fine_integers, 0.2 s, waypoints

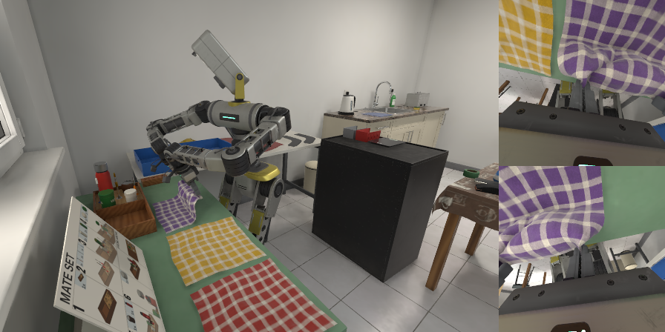R 250 -175 117, -44 16 -88, -34 -94 0, 2. L 303 -26 118, -35 13 -93, -34 -94 0, 2. Base. Camera 902 746 592, -73 -58 -35, -62 78 -1
25050,-17548,11706,-29287,5130,7247,186,30324,-2584,11794,-29735,5212,5693,188,0,0,0

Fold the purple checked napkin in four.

26298,-18015,8894,-29111,5103,7727,0,31612,-3005,8971,-29596,5185,6102,0,-7,1,0
